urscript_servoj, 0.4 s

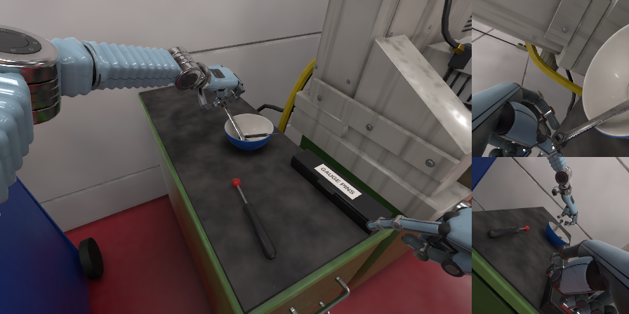R joints -5 69 21 138 86 -55 -14, 413 -202 110, 12 1 -99, 64 76 9, 0, tips 34 119 86, 32 167 127, 6 63 69, -9 58 63, -21 58 57. L joints 96 61 -98 66 76 -20 2, 802 264 111, 28 38 -88, -85 53 -5, 39, tips 16 -61 128, 26 -117 127, 7 -117 127, -9 -63 71, -21 -60 62. Torso joints 281. Camera 165 25 465, 72 22 -66, 30 -96 0
servoj([-0.0791, 1.2091, 0.3579, 2.4162, 1.5067, -0.9548, -0.2413]) # right
rq_move(255) # right
set_thumb([0.034, 0.119, 0.086]) # right
set_index([0.032, 0.167, 0.127]) # right
set_middle([0.006, 0.063, 0.069]) # right
set_ring([-0.009, 0.058, 0.063]) # right
set_little([-0.021, 0.058, 0.057]) # right
servoj([1.6800, 1.0702, -1.7040, 1.1592, 1.3287, -0.3409, 0.0372]) # left
rq_move(162) # left
set_thumb([0.016, -0.061, 0.128]) # left
set_index([0.026, -0.117, 0.127]) # left
set_middle([0.007, -0.117, 0.127]) # left
set_ring([-0.009, -0.063, 0.071]) # left
set_little([-0.021, -0.060, 0.062]) # left
set_torso([0.281])

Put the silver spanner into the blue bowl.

servoj([-0.0819, 1.2080, 0.3609, 2.4173, 1.5075, -0.9551, -0.2423]) # right
set_index([0.032, 0.166, 0.128]) # right
set_middle([0.006, 0.062, 0.069]) # right
set_ring([-0.010, 0.058, 0.063]) # right
servoj([1.7079, 1.0936, -1.6953, 1.1950, 1.3274, -0.3744, 0.0427]) # left
rq_move(159) # left
set_thumb([0.016, -0.058, 0.127]) # left
set_index([0.026, -0.120, 0.127]) # left
set_middle([0.007, -0.120, 0.127]) # left
set_little([-0.020, -0.061, 0.063]) # left
